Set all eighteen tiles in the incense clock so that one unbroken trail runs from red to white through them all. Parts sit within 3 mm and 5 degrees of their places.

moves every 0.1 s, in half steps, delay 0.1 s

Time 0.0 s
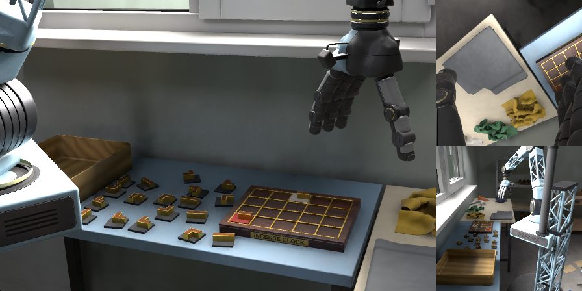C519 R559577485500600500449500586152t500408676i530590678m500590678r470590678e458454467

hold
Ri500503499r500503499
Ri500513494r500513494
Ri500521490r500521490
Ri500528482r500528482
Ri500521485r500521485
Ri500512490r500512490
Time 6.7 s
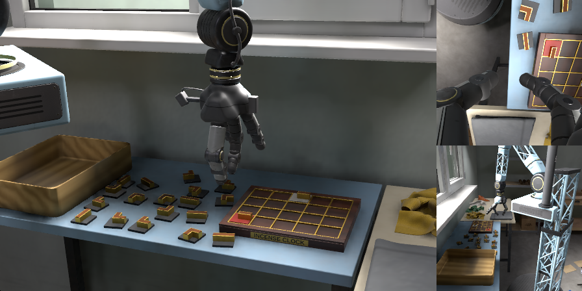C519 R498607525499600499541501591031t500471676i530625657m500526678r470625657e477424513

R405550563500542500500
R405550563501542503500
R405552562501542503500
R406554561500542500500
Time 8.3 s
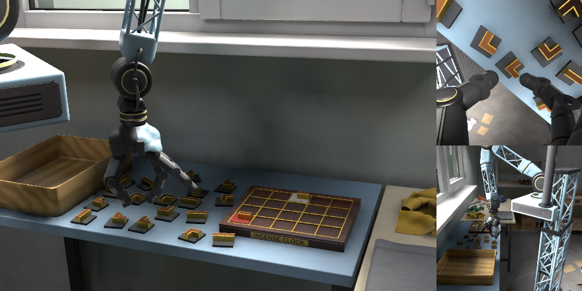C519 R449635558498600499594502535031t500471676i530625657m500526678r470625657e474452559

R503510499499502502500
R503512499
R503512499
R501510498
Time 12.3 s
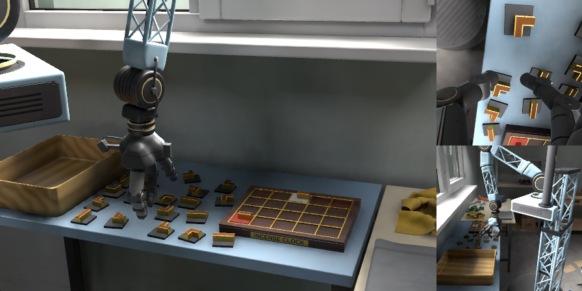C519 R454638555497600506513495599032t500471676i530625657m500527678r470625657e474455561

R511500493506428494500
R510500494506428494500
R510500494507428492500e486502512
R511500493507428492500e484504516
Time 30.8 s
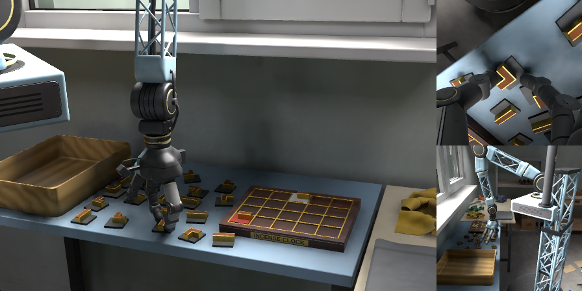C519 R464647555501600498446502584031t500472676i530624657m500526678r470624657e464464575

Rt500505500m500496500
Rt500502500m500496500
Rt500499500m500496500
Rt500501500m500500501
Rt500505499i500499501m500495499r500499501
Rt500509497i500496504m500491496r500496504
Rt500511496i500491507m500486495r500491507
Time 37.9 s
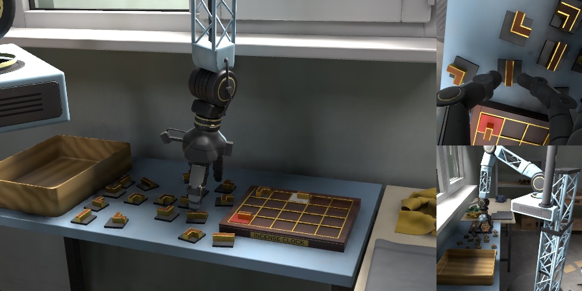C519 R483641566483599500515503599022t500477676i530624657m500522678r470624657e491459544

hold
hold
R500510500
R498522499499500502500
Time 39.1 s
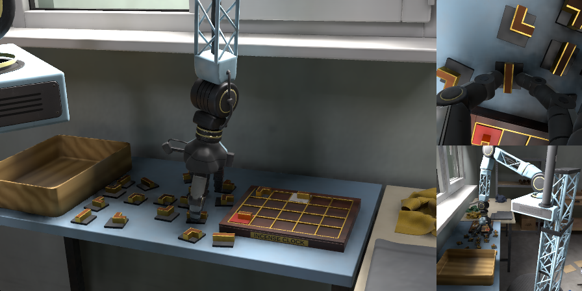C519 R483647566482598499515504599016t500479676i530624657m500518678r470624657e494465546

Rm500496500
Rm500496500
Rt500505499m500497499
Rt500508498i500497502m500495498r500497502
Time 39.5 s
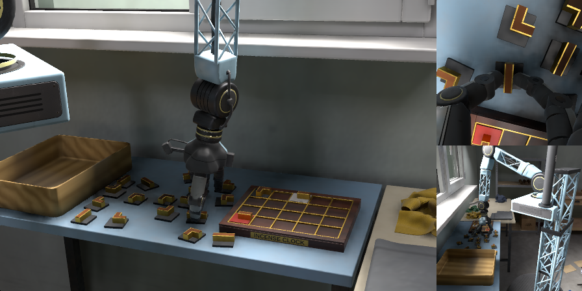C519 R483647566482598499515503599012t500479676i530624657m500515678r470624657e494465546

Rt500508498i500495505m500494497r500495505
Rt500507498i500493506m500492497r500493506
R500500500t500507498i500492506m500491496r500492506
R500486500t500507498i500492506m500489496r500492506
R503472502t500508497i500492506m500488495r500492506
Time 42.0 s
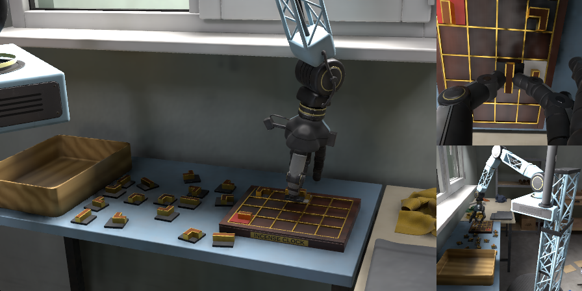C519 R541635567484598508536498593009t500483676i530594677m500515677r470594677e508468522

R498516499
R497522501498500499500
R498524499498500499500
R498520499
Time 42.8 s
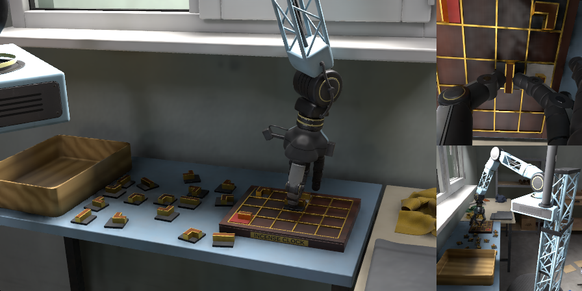C519 R541642567485599506536499593009t500483676i530594677m500515677r470594677e509472525

Rt500499500m500500499
Rm500500499
Rt500499500m500500499
Rt500499500m500501500
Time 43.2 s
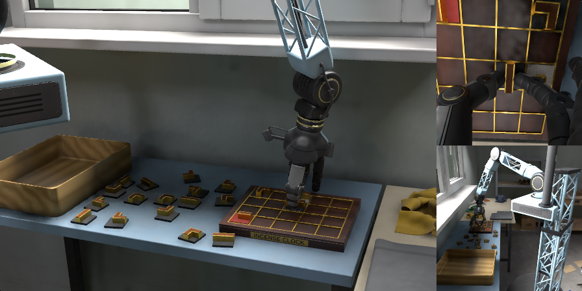C519 R541642567485599506536499593012t500482676i530594677m500517677r470594677e509473525

Rt500496500m500503500
Rt500496500m500503500
R500500500
Rt500498500i500515492r500515492
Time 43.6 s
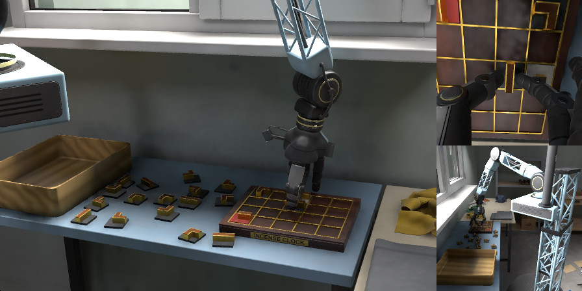C519 R541642567485599507536499593017t500479676i530594677m500519677r470594677e509473525

Ri500522487m500501501r500522487
Rt500499500i500523486r500523486
Ri500516489m500501501r500516489
Ri500510492r500510492
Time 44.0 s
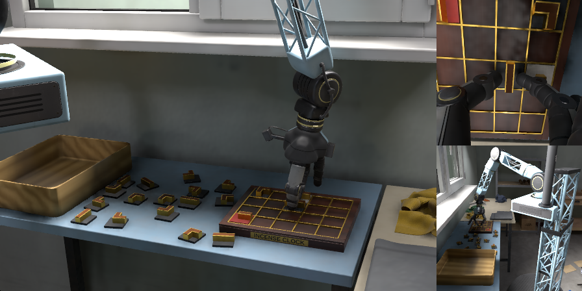C519 R541642567485599507536499593020t500477676i530613666m500521678r470613666e509473525

Ri500506495r500506495
R500498500
R500486500i500504496r500504496
R495472501
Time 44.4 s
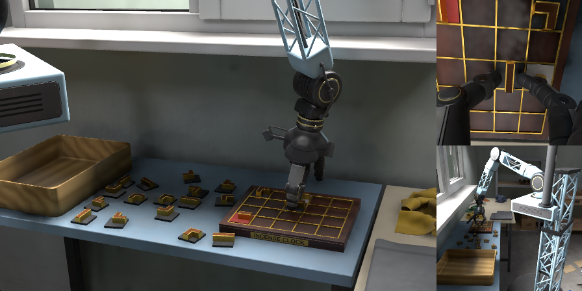C519 R541642567485599506536499593021t500477676i530623659m500521678r470623659e509473525

R467468501499496495500
R436474502498490487500t500499500i500504496m500501500r500504496
R413484509498486483500t500495500m500505500
R405492511497484482500t500492500m500508500
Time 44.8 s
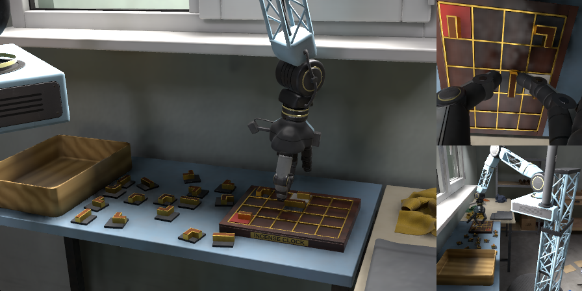C519 R532636568491599506531498595022t500476676i530621660m500521678r470621660e504464528

R408498515497484482500t500492500m500508500
R422504526496486484500
R436510534496488486500
R443512538495488488500
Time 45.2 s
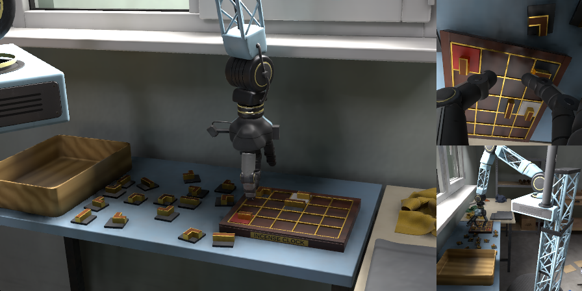C519 R514636572503600503520496598037t500469676i530622659m500529678r470622659e490456544

R447512539496488486500
R449512544496490486500
R451516548496490486500
R460516541495490488500
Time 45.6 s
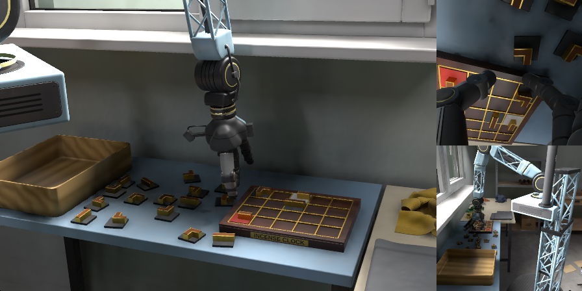C519 R504639581512599502512496599039t500468676i530622659m500530678r470622659e474457563

R469512533496492491500
R482504519
R493502508
hold
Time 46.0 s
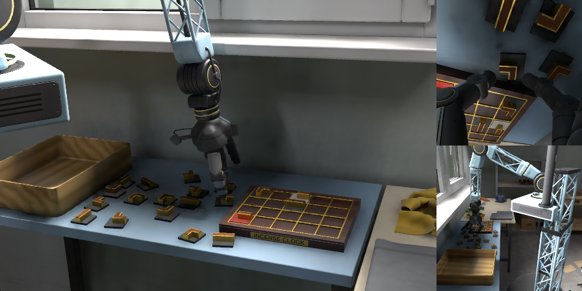C519 R498641587517599501508498600039t500468676i530622659m500530678r470622659e460460575

hold
R498502499
R499510497498498499500
R499520497
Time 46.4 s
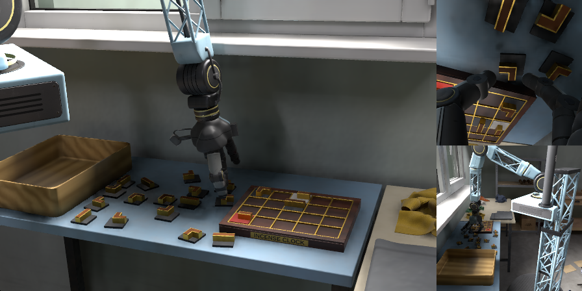C519 R498641587517599501507498600039t500468676i530622659m500530678r470622659e459461575

R498526499
R501526498501498498500
R501520498
R500512500t500502500i500503498m500498500r500503498
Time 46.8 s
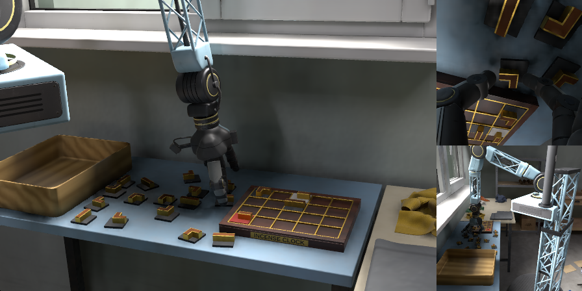C519 R498647586518598500506499600039t500468676i530622659m500530678r470622659e459465578

R500504500t500506500m500494500
hold
Rt500506500m500494500
R500502500500502500500t500506500m500494500
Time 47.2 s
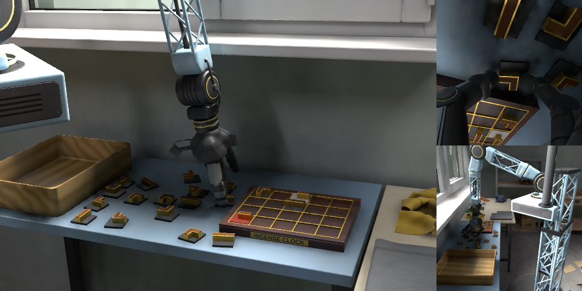C519 R498647586518598501506498600030t500472676i530624657m500526678r470624657e460467579

R500502500t500500499m500494500
Rt500503499m500497499
Rt500507498i500496503m500492497r500496503
Rt500511497i500493506m500487495r500493506
Rt500512496i500493506m500486495r500493506
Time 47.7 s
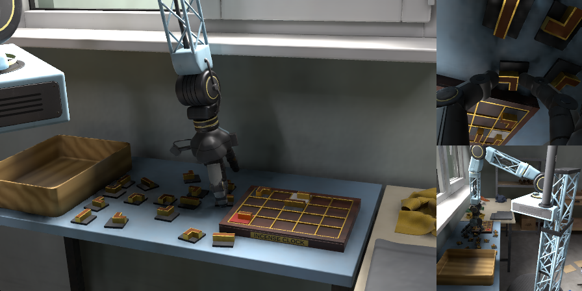C519 R498647587518598501507498600027t500473676i530624657m500523678r470624657e460467579

Ri500492506m500485495r500492506
R500498500i500492506r500492506
R500486500i500492506r500492506
R501472498499496502500t500510497i500492505r500492505
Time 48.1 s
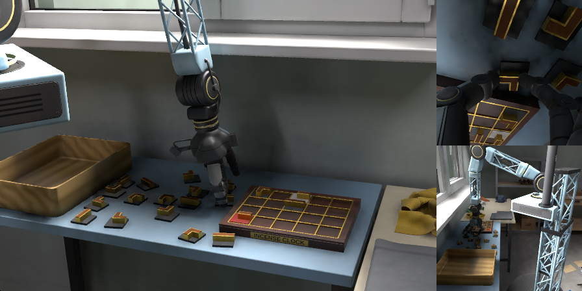C519 R498647586518598501507498600025t500475676i530615665m500523678r470615665e460467579

R508458491499482502500i500492505r500492505
R515454479498466503500i500492505r500492505
R524458468500446504500i500492505r500492505
R532466458500430504500i500492504r500492504
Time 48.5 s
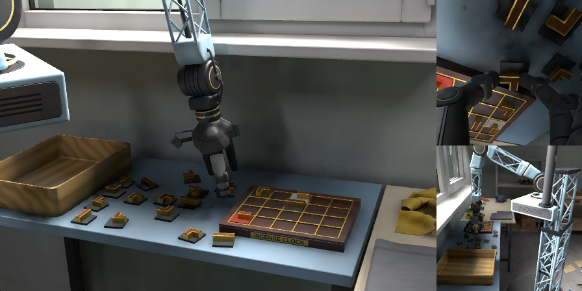C519 R499640585517599502494499600025t500475676i530605671m500523678r470605671e462459573

R536478451500426504500
R536488451501428503500
R535496453502430501500i500496502r500496502
R535500453503432499500
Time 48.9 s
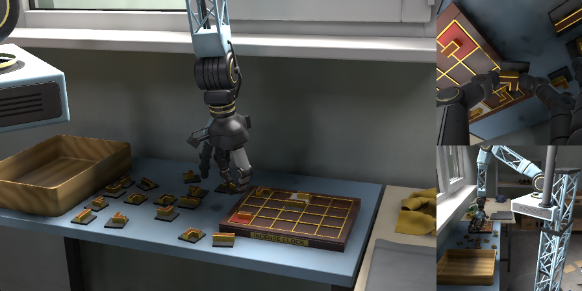C519 R506635575511599509444499583025t500475676i530597675m500523678r470597675e478453555

R533502457504438500500
R530504462504446500500
R523504469504458498500
R514504480504472498500
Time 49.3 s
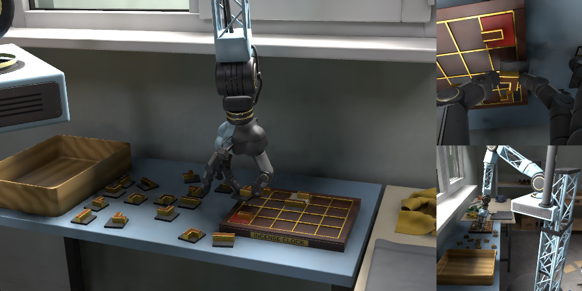C519 R513635566506599515413498549025t500475676i530594677m500523678r470594677e493454537

R506502490503486499500
hold
R501500498500500500500
hold
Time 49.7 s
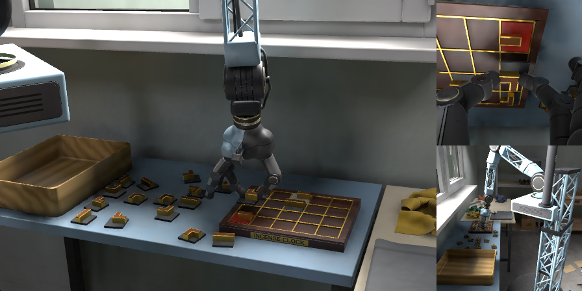C519 R515636563505598518407498536025t500475676i530594677m500523678r470594677e497455531

hold
R501504498499500502500
R501510498
R501518498497500501500
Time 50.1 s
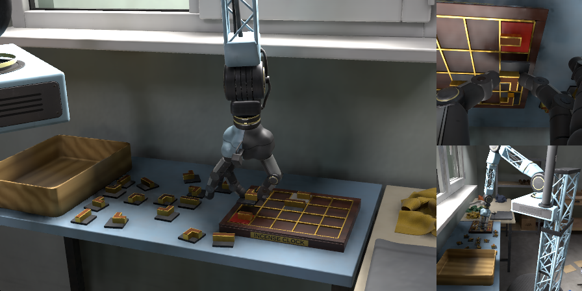C519 R515636563504598517407498536025t500475676i530594677m500523678r470594677e497455530

R500524500
R498522499
R498518499
R500510500
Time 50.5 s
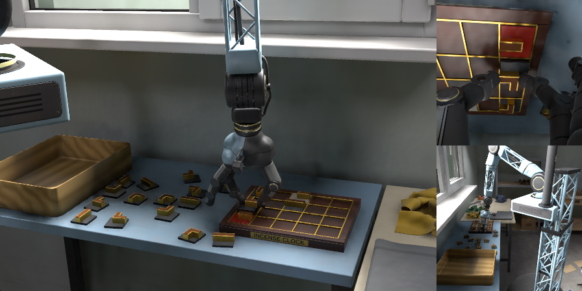C519 R515641563504599516407498536025t500475676i530594677m500523678r470594677e498459533

R500506500m500486495
R500504500t500505499m500493498
Rt500499500m500500501
Rm500501500
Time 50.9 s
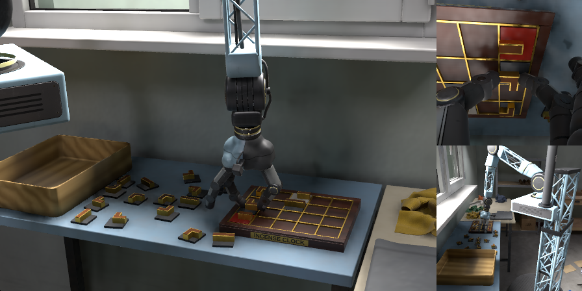C519 R515642563504599516407498536026t500475676i530594677m500524678r470594677e498460535

Rt500499500
Rt500499500m500501500
Rt500499500m500501500
Rt500495500i500504498m500505500r500504498
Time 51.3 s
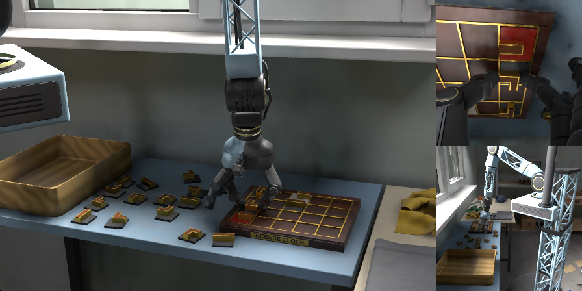C519 R515642563504599516407498536030t500472676i530594677m500525678r470594677e498461535

Ri500516491m500506500r500516491
Ri500523486m500504500r500523486
Ri500523485r500523485
Ri500516489r500516489
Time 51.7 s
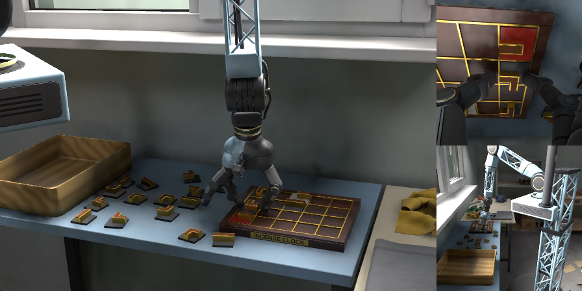C519 R515642563504599516407498536039t500468676i530611667m500530678r470611667e498461535

Ri500509493r500509493
Ri500505496r500505496
hold
Ri500503497r500503497
Ri500502498r500502498
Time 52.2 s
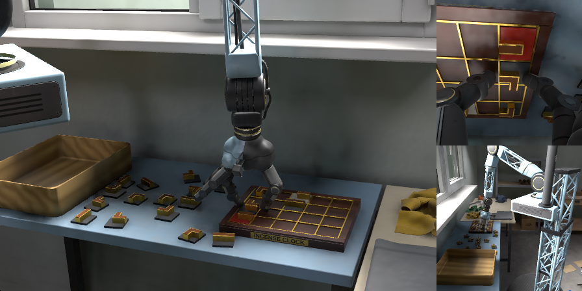C519 R515642563504599516407498536039t500468676i530623658m500530678r470623658e498461535

hold
R500492500i500503498r500503498
R498480499
R486470508502494501500i500502498r500502498
R467470525503484502500t500501500m500499500
R440478546505474503500t500505500m500495500
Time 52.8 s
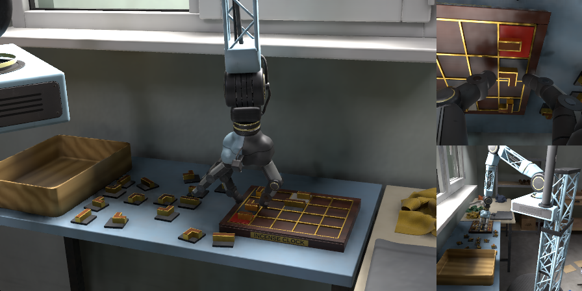C519 R513639564504599517406498535039t500468676i530625657m500530678r470625657e498457533

R417486562507464504500t500506500m500494500
R405492571510460503500t500506500m500494500
R404494573511460502500t500506500m500494500
R402498575512460503500t500504499i500498501m500495498r500498501
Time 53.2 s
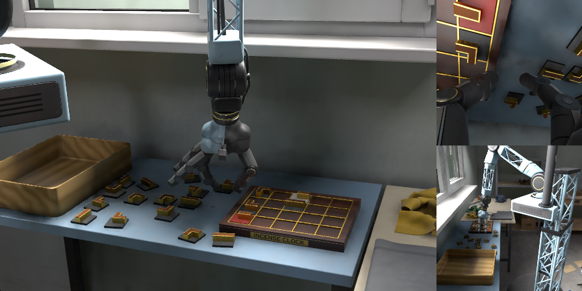C519 R498635576497598522401495511029t500472676i530625657m500525678r470625657e493455537

R403500575513460501500t500502500i500499500m500498500r500499500
R405502571513460501500t500501500
R401504574514458499500
R404512573517460498500i500501500r500501500
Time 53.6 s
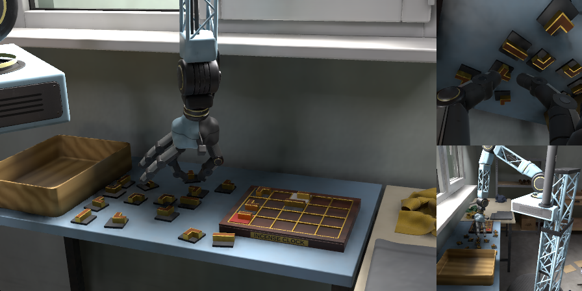C519 R477635592489595528402495481022t500476676i530623657m500522678r470623657e483455552

R405518571517462498500i500500501r500500501e442526575
R413522565515464497500i500500501r500500501e452530562
R429520553514470499500e454528554
R447516538512478500500e464522541
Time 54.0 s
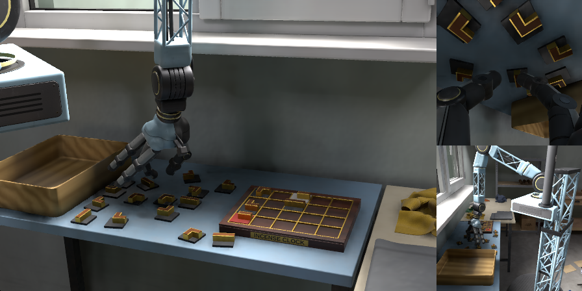C519 R456639608481592535412500453022t500476676i530625657m500522678r470625657e471460567

R463510527507486500500e475516527
R482504515505492499500e486508515
hold
hold
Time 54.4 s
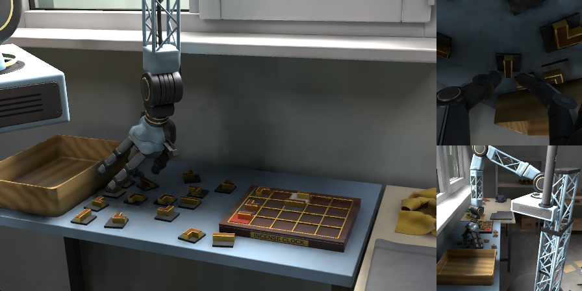C519 R448641614478590538418504443022t500476676i530624657m500522678r470624657e464464574

hold
R500500500
R498504508500496500500
R496508514500494500500
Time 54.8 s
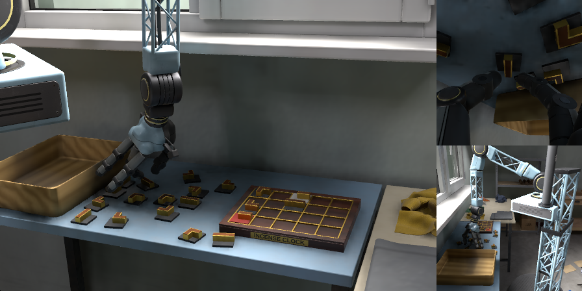C519 R448641614477590538418504442022t500476676i530624657m500522678r470624657e465464574

R497514512498494499500
R498518508
R500522504
R500524500
